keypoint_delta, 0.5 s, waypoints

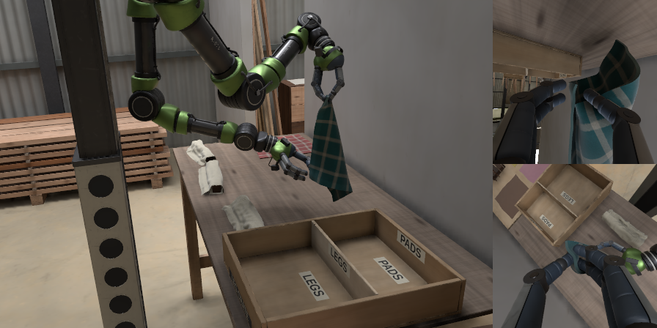R 226 292 1321, -10 87 -48, -89 13 43, 0, tips 0 -7 146, 12 6 147, -12 5 147. L 169 537 1343, 62 43 -66, 73 -1 68, 26, tips 0 22 146, 12 -21 147, -12 -21 147. Base. Camera 685, -2 35 94, 100 4 0

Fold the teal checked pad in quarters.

R500500500t500515493i500489494m500487494 L507501492497500496503500502t500500500i500500500m500500500 B500500500
